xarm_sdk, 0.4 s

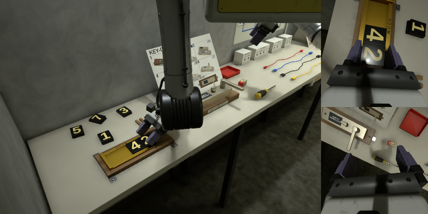R 540 -112 298, 11 46 -88, 98 -18 3, 94. L 97 328 47, -57 58 -58, 71 70 0, 57. Base. Camera -523 172 604, 82 13 -55, 13 -99 -3
right.set_servo_cartesian([539.9, -112.4, 298.1, 178.3, -28.0, 80.6])
right.set_gripper_position(850)
left.set_servo_cartesian([96.7, 327.9, 47.0, -179.9, -54.7, 134.3])
left.set_gripper_position(513)
base.move(0.0, 0.0, 0.0)

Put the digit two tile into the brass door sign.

right.set_servo_cartesian([539.8, -111.9, 298.1, 178.3, -28.0, 80.6])
left.set_servo_cartesian([82.4, 343.6, 47.9, -179.8, -55.2, 134.2])
left.set_gripper_position(648)
base.move(-0.1, -0.1, 0.0)
